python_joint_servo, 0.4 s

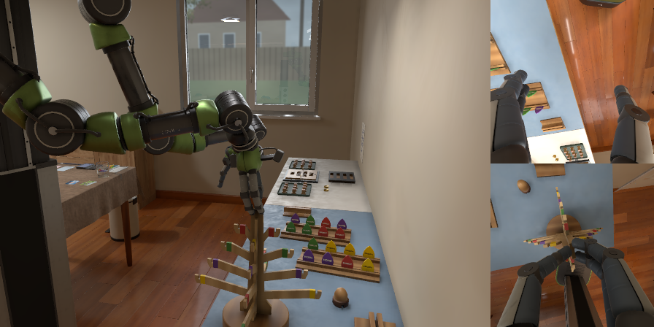R joints -46 36 64 23 -76 113, 533 255 1094, 24 -9 -97, 27 -95 15, 0, tips 0 -8 143, 12 8 146, -12 9 146. L joints 62 11 85 -38 -113 -71, 226 621 994, 0 0 -100, -100 0 0, 126, tips 0 75 145, 12 -74 147, -12 -74 147. Torso joints 839. Base. Camera 954 -449 1404, -53 82 -24, 84 54 0
right.servo_j([-0.795, 0.633, 1.108, 0.400, -1.322, 1.980])
right.gripper.move(0.000)
right.move_thumb(0.000, -0.008, 0.143)
right.move_index(0.012, 0.008, 0.146)
right.move_middle(-0.012, 0.009, 0.146)
left.servo_j([1.075, 0.192, 1.484, -0.660, -1.966, -1.246])
left.gripper.move(0.126)
left.move_thumb(0.000, 0.075, 0.145)
left.move_index(0.012, -0.074, 0.147)
left.move_middle(-0.012, -0.074, 0.147)
torso.move(0.839)
base.move(0.000, 0.000, 0.000)

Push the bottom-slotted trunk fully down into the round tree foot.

right.servo_j([-0.805, 0.640, 1.098, 0.341, -1.270, 2.133])
right.move_thumb(0.000, 0.021, 0.124)
right.move_index(0.012, -0.018, 0.132)
right.move_middle(-0.012, -0.017, 0.132)
left.servo_j([1.076, 0.189, 1.488, -0.660, -1.965, -1.247])
